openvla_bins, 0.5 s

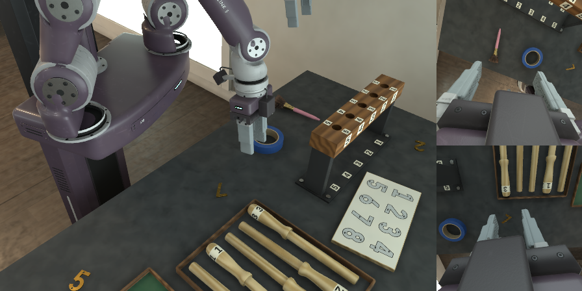R 77 -9 845, 9 83 55, -57 50 -65, 44. L 230 -363 1084, 19 82 54, -50 55 -66, 94. Base. Camera 797, 0 -75 -66

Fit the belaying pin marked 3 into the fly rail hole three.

175 198 138 126 151 131 119 130 129 125 109 159 116 255 128 128 128
